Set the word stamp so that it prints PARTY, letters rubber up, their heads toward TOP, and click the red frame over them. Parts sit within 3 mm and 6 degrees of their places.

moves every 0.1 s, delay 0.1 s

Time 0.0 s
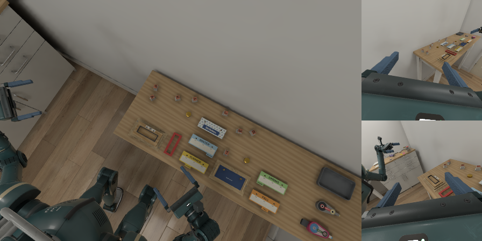C578 R492703242438518576578510561110e506757168 L368694315593518531527521406110e317747256

hold
L509502502
L522504505500500500460
L538507508500499500460
L551510510499497500460
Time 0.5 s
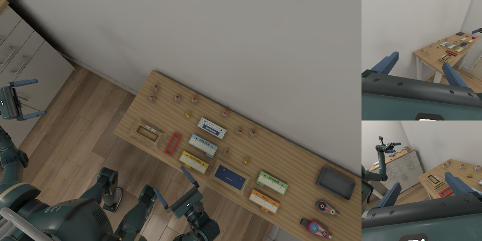C578 R492703242438518576578510561110e506757168 L375695316593518531527521406110e318747257

L558513511499496500500e522509507
L560516511499494499460e527511507
L560517510499492500460e529511506
L560518510498490501460e531509507
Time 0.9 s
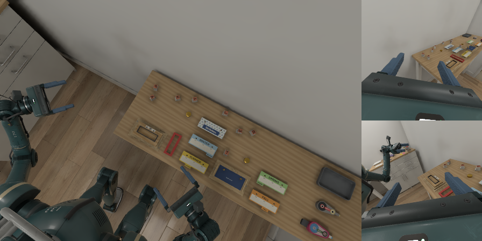C578 R492703242438518576578510561110e506758168 L402702321590518538535519408076e329751261

L559518510496488503466e536507509
L558519510494485505500e543505512
L558520510492482507500e552503512
L557522510491480508500e560500511
